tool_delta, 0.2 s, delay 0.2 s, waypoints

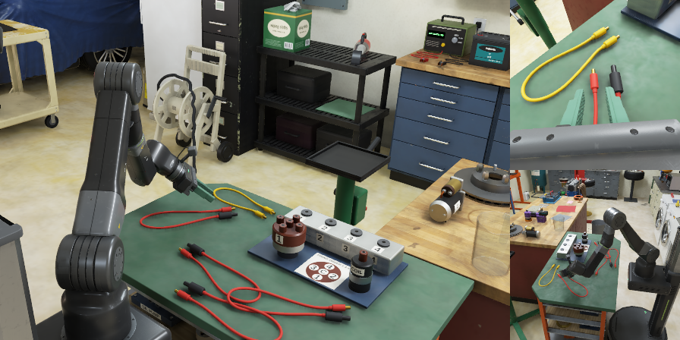R -123 836 1554, 73 67 15, 17 3 -98, 30. Base. Camera 904, 1 43 90, 100 -2 0

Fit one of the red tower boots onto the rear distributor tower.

R494498531503500493500 B500500500
